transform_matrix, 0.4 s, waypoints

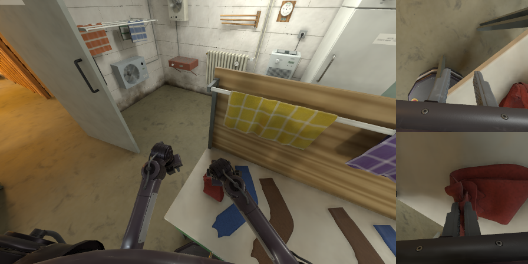R 473 -24 878, 35 4 -94, -93 -12 -35, 6. L 456 187 897, 17 -5 -98, 47 -88 13, 34. Base. Head 9 45. Camera 135 13 1524, 70 11 -70, 15 -99 0
right matrix: 0.125 -0.928 0.352 0.473 -0.992 -0.117 0.042 -0.024 0.003 -0.354 -0.935 0.878; gripper: 0.006
left matrix: 0.869 0.466 0.167 0.456 0.480 -0.876 -0.055 0.187 0.120 0.128 -0.984 0.897; gripper: 0.034
base: 0.000 0.000 0.000
head: 0.149 0.779

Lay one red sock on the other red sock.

right matrix: 0.086 -0.896 0.436 0.448 -0.996 -0.077 0.038 -0.027 0.000 -0.438 -0.899 0.861; gripper: 0.005
left matrix: 0.923 0.349 0.163 0.474 0.362 -0.931 -0.051 0.195 0.134 0.105 -0.985 0.897
